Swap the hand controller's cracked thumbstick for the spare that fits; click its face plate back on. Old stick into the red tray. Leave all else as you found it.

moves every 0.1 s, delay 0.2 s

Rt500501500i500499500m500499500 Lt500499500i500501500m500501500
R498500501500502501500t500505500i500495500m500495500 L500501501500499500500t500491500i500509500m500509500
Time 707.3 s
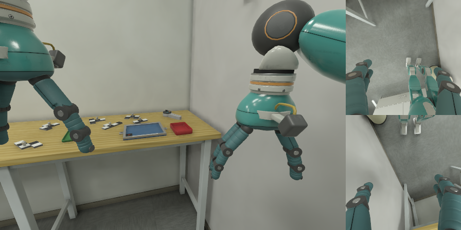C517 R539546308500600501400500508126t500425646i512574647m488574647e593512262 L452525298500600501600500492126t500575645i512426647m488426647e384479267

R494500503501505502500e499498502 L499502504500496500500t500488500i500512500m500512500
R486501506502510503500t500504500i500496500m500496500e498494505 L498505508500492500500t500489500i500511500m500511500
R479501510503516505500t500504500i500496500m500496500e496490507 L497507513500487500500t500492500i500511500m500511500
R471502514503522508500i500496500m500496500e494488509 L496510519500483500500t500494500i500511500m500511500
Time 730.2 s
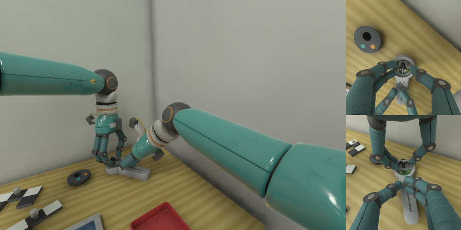C516 R466566346437570534546499589003t500489645i512509646m488510647e542522263 L453566355500600500539500592026t500521646i512478647m488479647e424496288

Lt500494500i500506500m500506500
Lt500495500i500506500m500506500
Li500506500m500505500
Lt500495497i500503498m500503498
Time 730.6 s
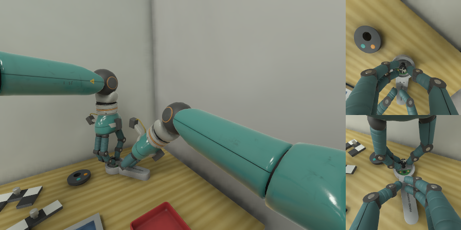C516 R466566346437570534546499589003t500489645i512509646m488510647e542522263 L453566355500600500539500592012t500514646i512485647m488486647e424496288

Lt500493497i500504498m500503498
Lt500494497i500502498
Lt500492497i500505498m500503499
L499499501t500489495i500508497m500506498
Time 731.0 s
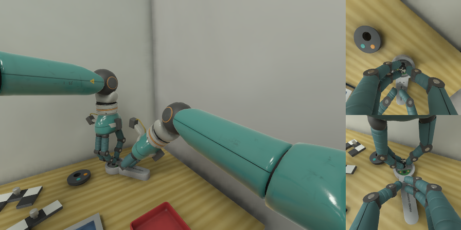C516 R466566346437570534546499589003t500489645i512509646m488510647e542522263 L453566355500600500539500592006t500512645i512487646m488490646e424496288

L499497501t500488494i500509496m500507497
L500495502t500489495i500510496
L500493502t500489495i500511496m500507497
L500489501
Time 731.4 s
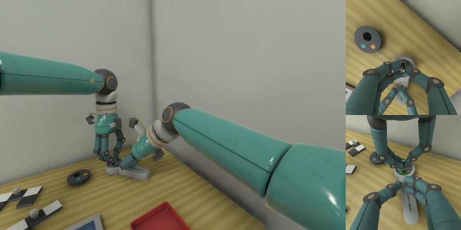C516 R466566346437570534546499589003t500489645i512509646m488510647e542523263 L453565355500600500539500592004t500510644i512487646m488491645e423495288

L500486501
L500487501t500491496i500509496m500504498
Rm500516505 L500490501t500493497i500508497m500502499
L500494501
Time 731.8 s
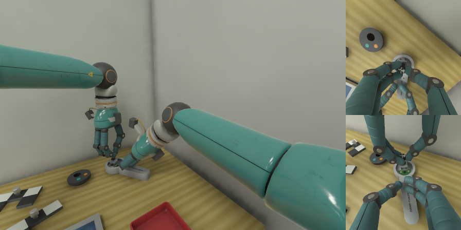C516 R466566346437570534546499589004t500489645i512509646m488511647e541522263 L453560355500600500539500592003t500510644i512488646m488492645e422493288

Lt500493498m500503499
hold
Rm500515505
L499502500t500495498i500506498m500502499
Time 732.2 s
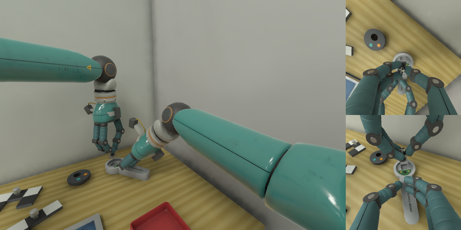C516 R466566346437570534546499589004t500489645i512509646m488511647e541522263 L453557355500600500539500592004t500511645i512487646m488491645e421492288

L498501495500499500500t500498499i500502499m500501500
L495499488500497500500t500500499i500501500m500500499
L490496476499494500500i500501500m500500499e466506488
Rm500514505 L487495464498491500500t500499500i500501500m500501500e457507482
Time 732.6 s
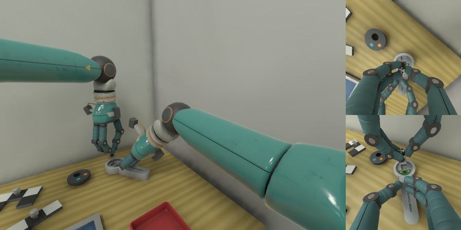C516 R466566346437570534546499589004t500489645i512509646m488511647e541522263 L453557353500600500538500593005t500511645i512487647m488491645e417492287

L489494454498489500500m500500501
L496493447498487500500
L508495445497485500500
L519498447496483500500t500498499i500502499
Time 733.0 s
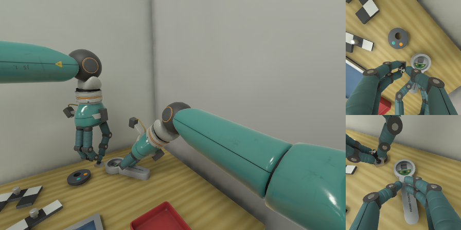C516 R466565346437570534546499589004t500489645i512509646m488510647e542522263 L448554336500600499524501597006t500512646i512486647m488491645e398494279

Rm500513505 L529500452497483500500m500501499
L537501455497484500500
L541502462497484500500t500498499i500503499
L544504468497484500500
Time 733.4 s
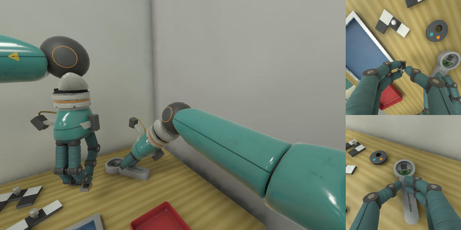C516 R466566346437570534546499589003t500489645i512509646m488510647e542523263 L457553313500600496500504600006t500512645i512486647m488491645e395497276

L547506476497485500500
L547508485497486500500
L544509495498487500500t500497499m500501500
Rm500513505 L540509501499489500500
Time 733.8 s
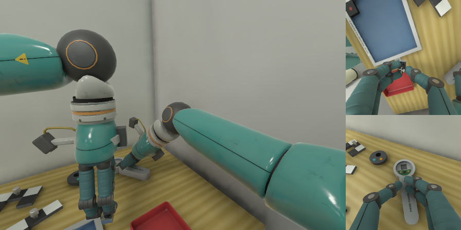C516 R466566347437570534546499589003t500489645i512509646m488510647e542522263 L477555300501600493477507597006t500512645i512486647m488491645e408504280

L530507502499493500500i500504498
L519504502499496500500m500502499
L509503502
L502502502500499499500
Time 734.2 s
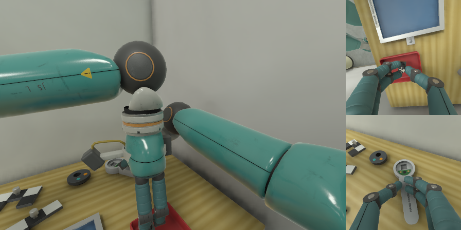C516 R466566346437570534546499589003t500489645i512509646m488510647e542522263 L492557299502600491464509593005t500511645i512487646m488491645e420507283

Rm500512505 Lt500497499
Li500504499
hold
Lt500496499
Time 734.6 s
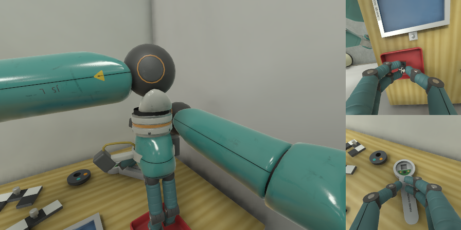C516 R466566347437570534546499589003t500489645i512509646m488510647e542522263 L494558299503600491462509592005t500512645i512487646m488491645e421507283

hold
hold
Lt500496498
hold
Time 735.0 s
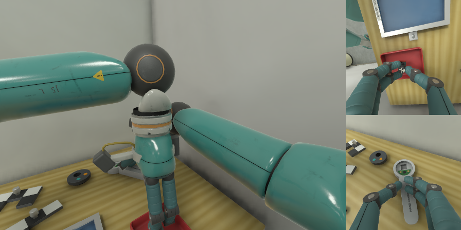C516 R466566347437570534546499589003t500489645i512509646m488510647e542522263 L494558299503600491462509592005t500511646i512487646m488491645e421507283

Li500505499
Li500505498
hold
L500502501m500502500
